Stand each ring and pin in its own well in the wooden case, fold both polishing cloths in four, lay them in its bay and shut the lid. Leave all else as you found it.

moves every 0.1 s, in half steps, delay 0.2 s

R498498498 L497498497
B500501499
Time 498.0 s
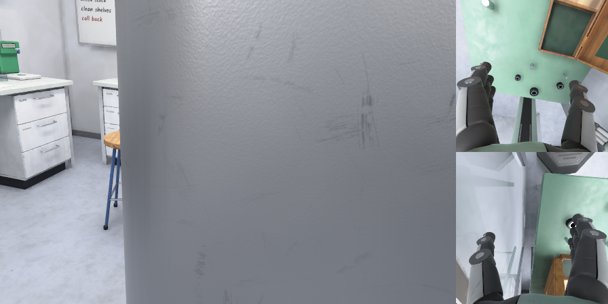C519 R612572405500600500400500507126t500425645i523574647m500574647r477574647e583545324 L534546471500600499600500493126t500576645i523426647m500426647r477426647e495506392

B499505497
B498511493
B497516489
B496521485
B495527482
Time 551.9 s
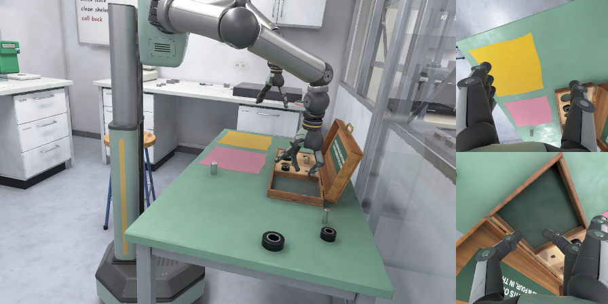C519 R572592482503600507429497570032t500474645i523597634m500524647r477599633e505488460 L561564637500600500585500447126t500576645i523426647m500426647r477426647e510449675

R516496398503514497500i500504496
R517498400502512498500i500503497
R515504402501514496500
R513510411501514496500
R506516435502512498500
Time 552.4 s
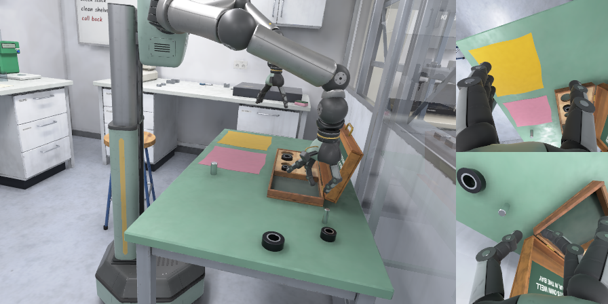C519 R577591453507599510439496579032t500474645i523602629m500524647r477602629e504489459 L561564637500600500585500447126t500576645i523426647m500426647r477426647e510449675

R504518464502508498500e532526544
R501512485e518514527
R498500498498502498500e509508512
Re504506507
hold
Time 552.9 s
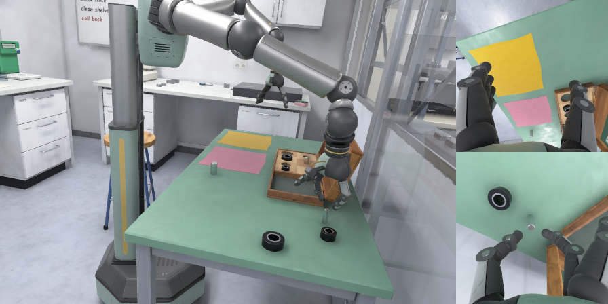C519 R579596440509599511445496583032t500474645i523602629m500524647r477603629e511494468 L561564637500600500585500447126t500576645i523426647m500426647r477426647e510449675

R495500503t500502500m500498500
R495514503m500496499
R495528503t500506498i500497503m500490497r500497503
R497530503t500501500i500501500m500498500r500500499
R497526503t500504499i500498502m500494499r500498502
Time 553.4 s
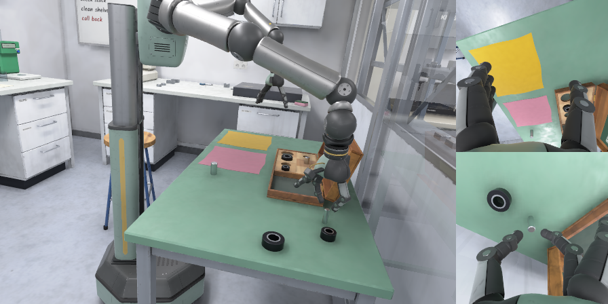C519 R579598440509599511445496584028t500476645i523602629m500522646r477603629e511496468 L561564637500600500585500447126t500576645i523426647m500426647r477426647e510449675

R497514503t500500501i500501499m500502502r500501499
R495504503t500503501m500498501
Rt500503501m500497501
Rt500504500m500495500
Rt500505500m500494500
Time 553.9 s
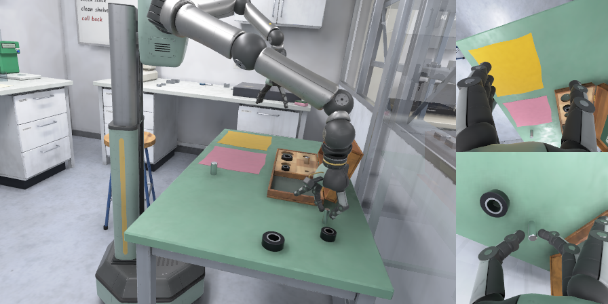C519 R579604440509599511445496584021t500479645i523600631m500518647r477601631e514502474 L561564637500600500585500447126t500576645i523426647m500426647r477426647e510449675

Rt500505500m500495500
Rt500505500m500496500
Rt500502499i500502498m500495498
Rt500506497i500499500m500487494r500499501
Rt500511495i500496503m500480490r500496504
